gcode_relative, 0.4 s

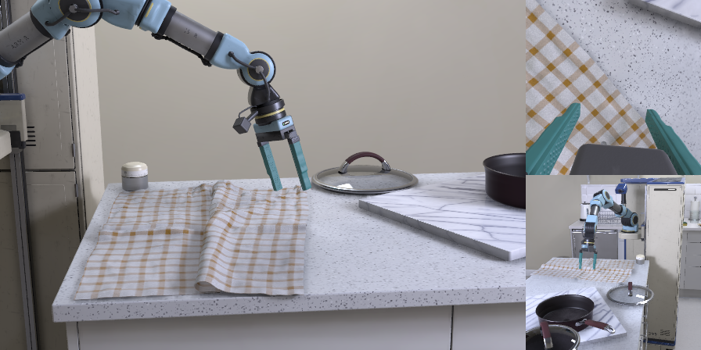R 879 -258 79, 28 -3 -96, 62 -75 21, 80. Camera 839 -1785 477, -1 97 -24, 100 1 -1

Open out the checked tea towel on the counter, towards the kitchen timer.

G91 G1 X-7.1 Y-40.8 Z0.0 A3.0 B-0.2 C-15.7 S80.0
